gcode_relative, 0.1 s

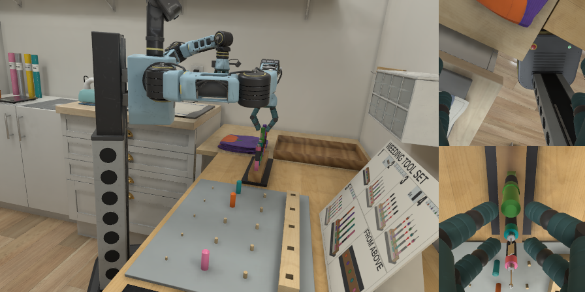R 465 -87 195, 0 0 -100, 90 -43 0, 22, tips 19 -19 131, 19 19 131, -19 19 131, -19 -18 131. L 364 268 299, 0 0 -100, 0 -100 0, 112, tips 19 66 131, 19 -66 131, -19 -66 131, -19 66 131. Base. Camera 39 -1192 466, 22 93 -29, 98 -21 6

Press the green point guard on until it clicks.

T1 G91 G1 X0.1 Y0.0 Z-0.8 A0.0 B0.0 C0.0 S10.9
